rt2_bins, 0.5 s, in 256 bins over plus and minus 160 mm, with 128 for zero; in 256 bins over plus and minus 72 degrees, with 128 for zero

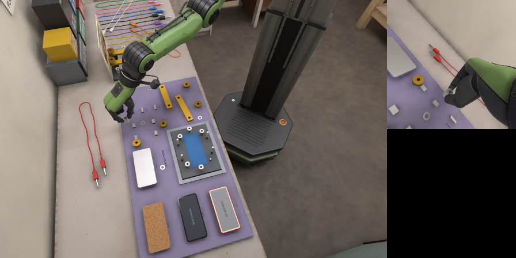R 692 -332 70, 0 0 -100, 91 -41 0, 3, tips 15 34 125, 16 60 126, 6 44 68, -10 41 61. Base. Camera 953 80 728, -44 -25 -86, -50 87 1

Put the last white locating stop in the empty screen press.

0 128 128 151 127 128 127 255 128 128 128 128 128 128 128 128 128 128 128 128 128 128 128
